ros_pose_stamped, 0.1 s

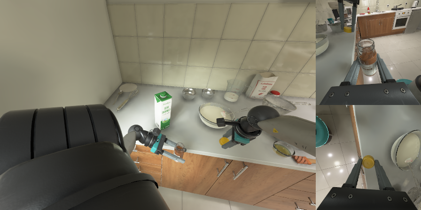R 479 154 1013, 20 25 -95, 80 51 30, 38. L 304 231 966, 58 -74 -33, -79 -61 0, 42. Camera 59 71 1462, 45 64 -62, 82 -57 0
right_pose: {position: {x: 0.4789, y: 0.1539, z: 1.0130}, orientation: {x: 0.467, y: 0.869, z: 0.159, w: 0.029}}
right_gripper: {position: 0.0378}
left_pose: {position: {x: 0.3039, y: 0.2306, z: 0.9660}, orientation: {x: 0.732, y: -0.359, z: 0.521, w: 0.253}}
left_gripper: {position: 0.0418}

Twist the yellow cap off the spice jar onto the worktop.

right_pose: {position: {x: 0.4983, y: 0.1626, z: 0.9947}, orientation: {x: 0.627, y: 0.754, z: 0.196, w: -0.005}}
right_gripper: {position: 0.0284}
left_pose: {position: {x: 0.2937, y: 0.2741, z: 0.9660}, orientation: {x: 0.751, y: -0.317, z: 0.535, w: 0.223}}
left_gripper: {position: 0.0322}
